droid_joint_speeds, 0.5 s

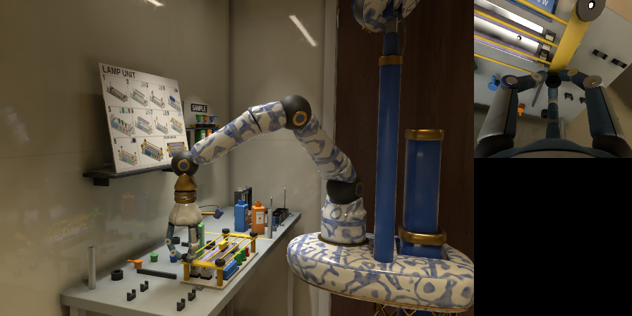R joints -65 42 -35 88 27 59 -59, 447 341 78, 0 0 -100, 14 99 0, 20, tips 0 -18 145, 16 9 146, -15 9 146. Torso joints 527. Base. Camera -34 1228 430, 35 -93 -8, -94 -35 0

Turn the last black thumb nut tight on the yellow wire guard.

[-0.26, 0.17, -0.46, 0.00, 0.38, 0.15, 1.84, 0.96, 0.000, 0.000, 0.000, 0.000, 0.000, 0.000, 0.000, 0.000, 0.000, -0.001, 0.000, 0.000, 0.000]
